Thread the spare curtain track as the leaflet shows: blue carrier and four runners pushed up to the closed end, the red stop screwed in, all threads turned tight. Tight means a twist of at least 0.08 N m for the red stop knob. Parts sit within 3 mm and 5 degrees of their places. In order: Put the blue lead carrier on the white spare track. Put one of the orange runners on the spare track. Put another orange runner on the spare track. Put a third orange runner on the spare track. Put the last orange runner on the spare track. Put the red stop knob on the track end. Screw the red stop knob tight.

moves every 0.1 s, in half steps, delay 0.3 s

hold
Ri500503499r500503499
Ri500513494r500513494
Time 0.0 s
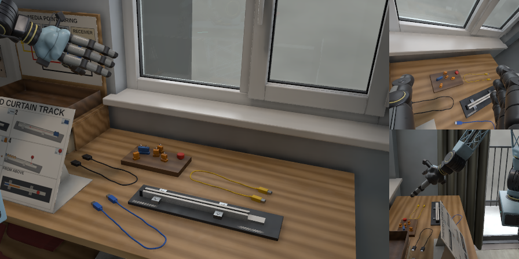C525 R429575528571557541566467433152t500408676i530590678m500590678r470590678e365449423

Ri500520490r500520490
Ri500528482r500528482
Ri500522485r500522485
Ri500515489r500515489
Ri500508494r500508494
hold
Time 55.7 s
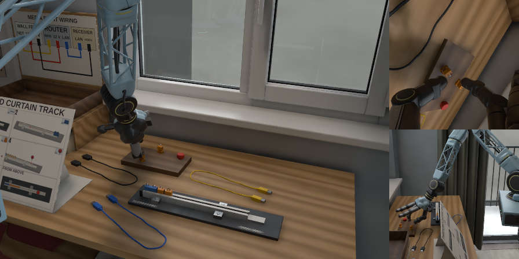C525 R460644535505584554501446584026t500474676i530617664m500524678r470619662e459487437

R505500510481552542500r500506494
R505502510479554543500i500505496
R506502513479554543500i500504496
R505502510485538528500
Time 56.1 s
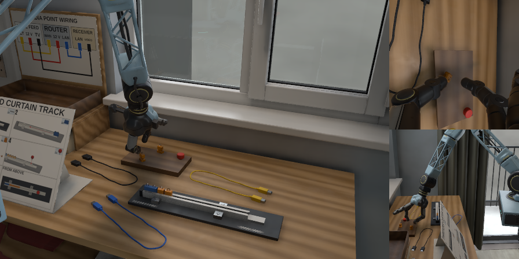C525 R460644537493590543546464581026t500474676i530618663m500524678r470618663e449484446

Ri500504496
R501500498497502501500
hold
R499500502
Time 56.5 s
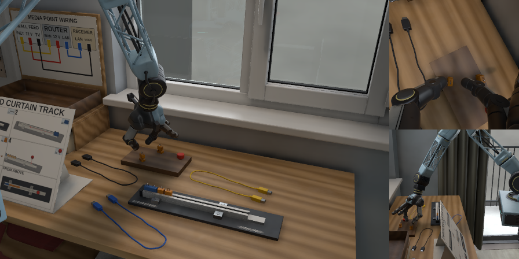C525 R461645539481591536579493561026t500474676i530621660m500524678r470619662e440485458

R498500499
R497514493500504500500
R497534486500508500500i500505496
R498542487500508500500
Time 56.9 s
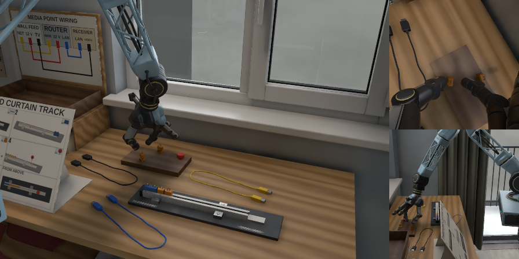C525 R461644539481592535580494560026t500474676i530621660m500524678r470619662e439485459

R501538494
R500524500i500501499
R499510502
hold
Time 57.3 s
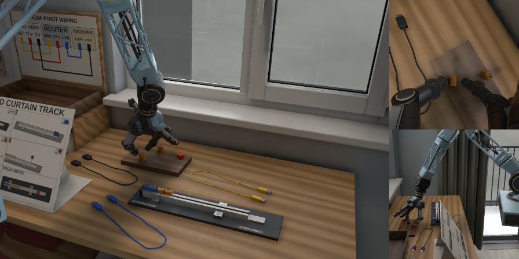C525 R461650537482592535582494557026t500474676i530624658m500524678r470619662e443488459

hold
Rt500501500m500499500
Rt500504500m500496500
Rm500495500
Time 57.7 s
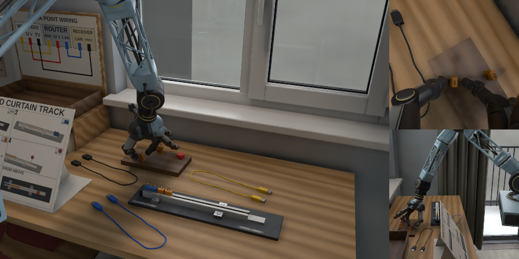C525 R461653537483592536582494557026t500474676i530625656m500524678r470619662e445490460

Rt500504500m500495500
Rt500504500m500495500
Rt500504500m500495500
Rt500504500m500495500
Rt500504500m500495500
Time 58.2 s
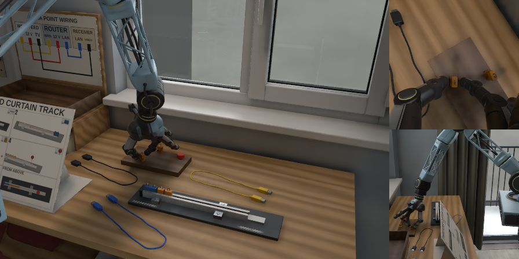C525 R461653537483592536582494557017t500479676i530625656m500518678r470619662e445490460

Rt500504500m500495500
Rt500501500i500499501m500497499
Rt500505498i500496504m500490496r500503497
Rt500509496i500493506m500484493r500499501
Rt500511495i500492507m500483492r500495504
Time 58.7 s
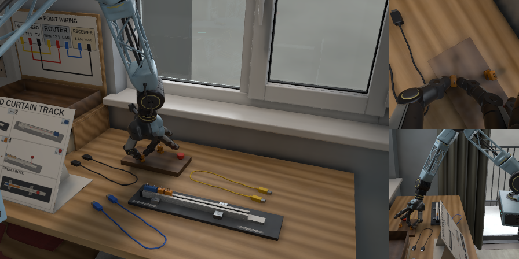C525 R461653537483592536582494557009t500482676i530625656m500514679r470619662e445490460

Rt500512495i500490508m500482492r500494504
Ri500492506r500494504
Ri500493505r500494504
Rr500492505
